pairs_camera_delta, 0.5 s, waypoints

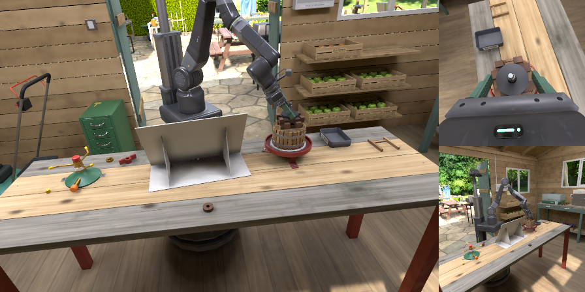R 297 -146 1119, 65 68 35, -7 50 -86, 87. Base. Camera 663, -7 -87 -50

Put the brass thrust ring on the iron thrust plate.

position x=-72 y=-33 z=-15 rotation rx=+0.4 ry=+4.7 rz=+2.7 | base forward=+0 left=+0 turn_left=+0.0
